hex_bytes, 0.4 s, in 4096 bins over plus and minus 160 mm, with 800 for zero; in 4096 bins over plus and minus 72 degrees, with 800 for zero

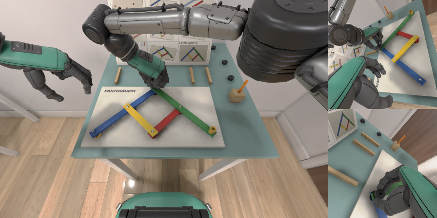R -33 329 333, 0 100 2, 100 0 -4, 16, tips 15 29 124, 23 61 125, 6 60 125, -10 43 56, -22 42 51. L -234 256 228, 0 100 0, -87 0 -49, 50, tips 15 -14 124, 24 -80 125, 6 -80 126, -10 -40 66, -21 -39 59. Base. Head 0 40. Camera 388, 0 82 57, 100 0 0

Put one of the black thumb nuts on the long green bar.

7FF7FD8077FB801815FA17D87148578118738297FE8598288008008008008008008008008008008008007A3800800800800800800800800800800800800800800800800800800800800
